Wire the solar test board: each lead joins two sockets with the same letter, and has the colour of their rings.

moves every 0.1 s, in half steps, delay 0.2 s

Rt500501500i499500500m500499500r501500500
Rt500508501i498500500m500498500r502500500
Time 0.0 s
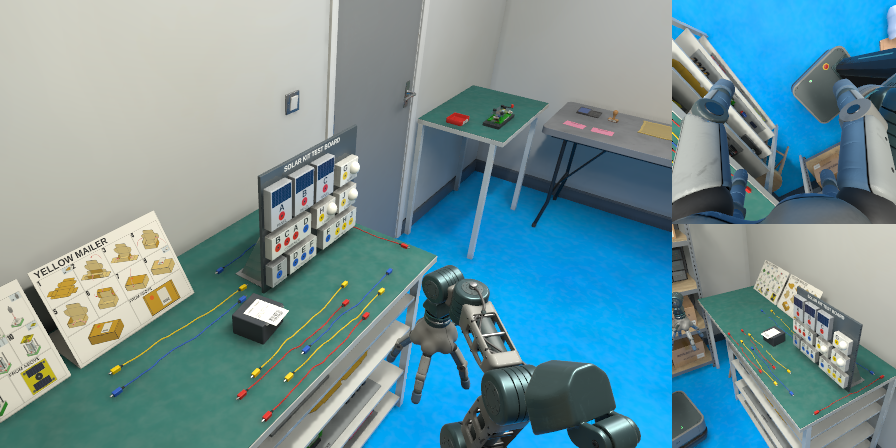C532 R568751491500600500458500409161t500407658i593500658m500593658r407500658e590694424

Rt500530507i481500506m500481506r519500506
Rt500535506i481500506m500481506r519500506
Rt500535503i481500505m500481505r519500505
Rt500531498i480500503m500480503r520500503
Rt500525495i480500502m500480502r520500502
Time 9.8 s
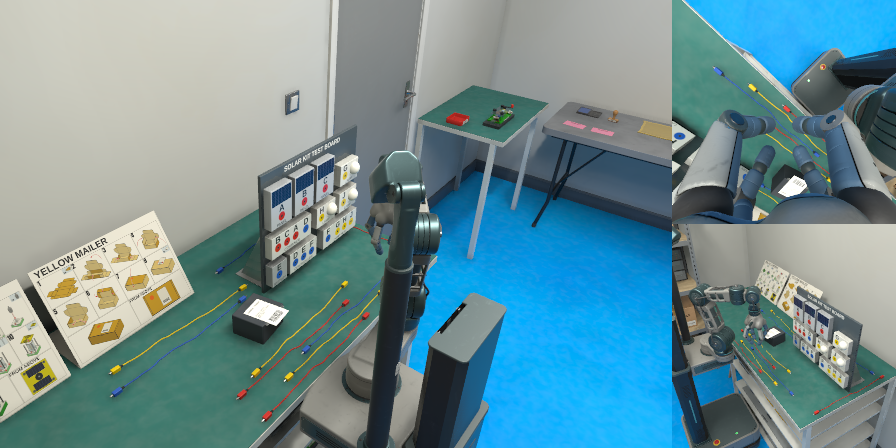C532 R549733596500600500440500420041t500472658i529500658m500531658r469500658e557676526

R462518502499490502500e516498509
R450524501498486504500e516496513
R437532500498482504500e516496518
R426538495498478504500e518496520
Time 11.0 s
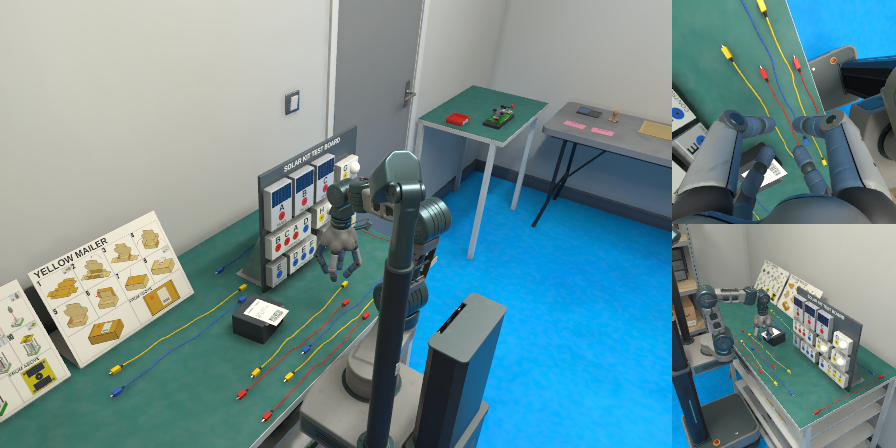C532 R511753586498600496477496403041t500472658i529500658m500531658r469500658e563674538

R457546428503472499500
R466542431503474499500
R476540438503476499500
R483532447504478502500
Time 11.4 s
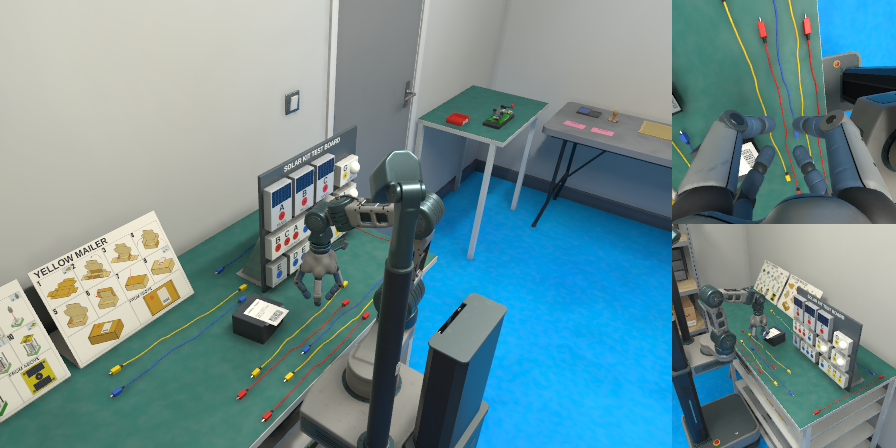C532 R499764571500600498498498400041t500472658i529500658m500531658r469500658e560674543

R487526458504482502500e488498502
R492518468502488501500e488498497
R499512478500492500500
R498504490500496500500
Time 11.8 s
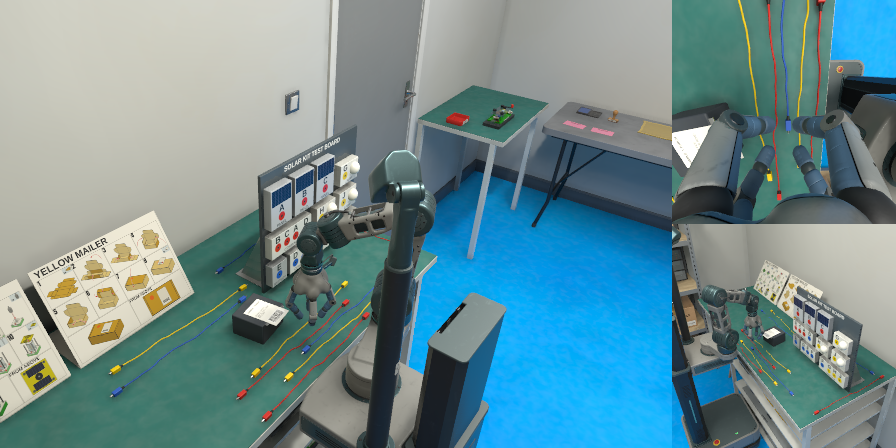C532 R495771560501600501514501401041t500472658i529500658m500531658r469500658e558673546

hold
hold
hold
hold
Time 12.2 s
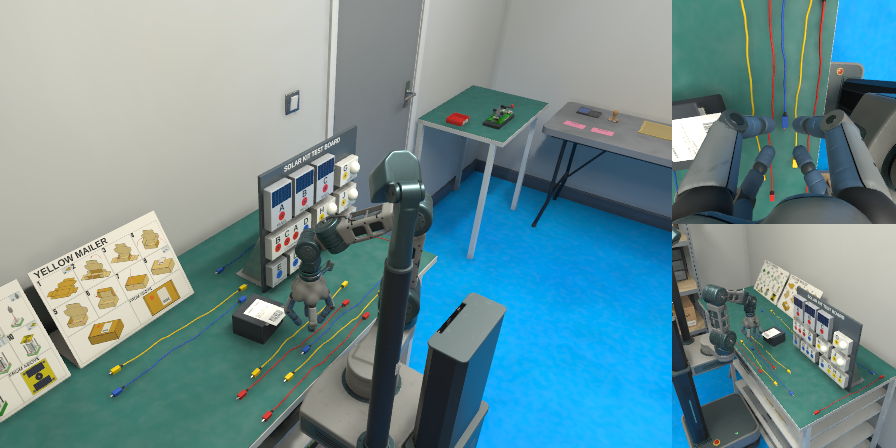C532 R495773557501600502518501402041t500472658i529500658m500531658r469500658e557673546

R502516496
R500532494
R499538497
R498530506
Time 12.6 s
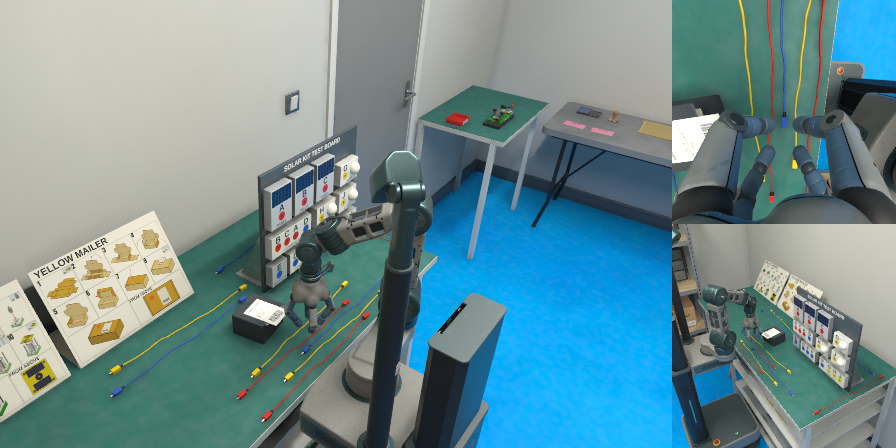C532 R495775556501600501518501402041t500472658i529500658m500531658r469500658e556673546

R501518507
R501508503
hold
hold
